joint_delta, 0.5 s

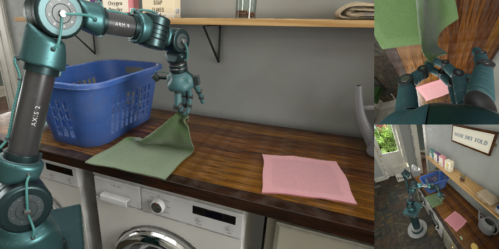R joints -19 14 95 -5 58 -20, 537 202 1101, 20 12 -97, 70 68 23, 0, tips 0 -17 142, 35 78 145, 12 0 145, -12 -8 143, -35 78 145. Camera 184 -734 1418, 34 87 -35, 93 -36 0

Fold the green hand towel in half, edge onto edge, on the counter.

R534443631493433446500t500517493i500501500m500483491r500490493l500501500
